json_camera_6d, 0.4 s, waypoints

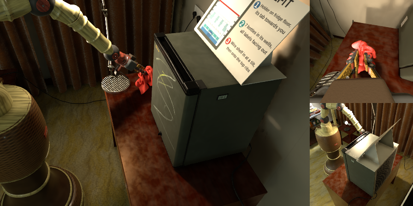R -68 -188 1462, 55 24 80, 57 59 -57, 15. Base. Camera 1780, 5 -72 -69
{"arm": {"position": [-0.068, -0.188, 1.462], "rotation": [0.607, -0.773, -0.183, 0.574, 0.586, -0.572], "gripper": 0.015}, "base": [0.000, 0.000, 0.000]}

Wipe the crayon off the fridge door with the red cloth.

{"arm": {"position": [-0.068, -0.188, 1.462], "rotation": [0.605, -0.774, -0.184, 0.575, 0.585, -0.572], "gripper": 0.008}, "base": [0.000, 0.000, 0.000]}
